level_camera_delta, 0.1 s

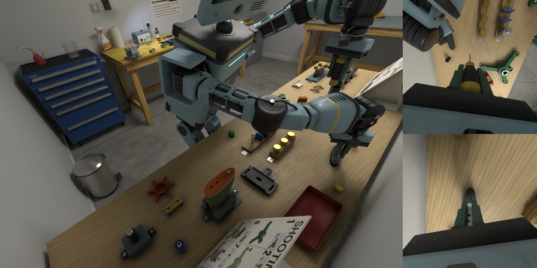R 487 570 488, 0 100 -1, -95 0 32, 10. L 456 306 631, 0 100 -1, -53 0 85, 29. Base. Camera 619, -6 65 76, 100 9 0

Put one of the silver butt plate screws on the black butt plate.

R500508500500500500498 L500500500500500500471 B500500500
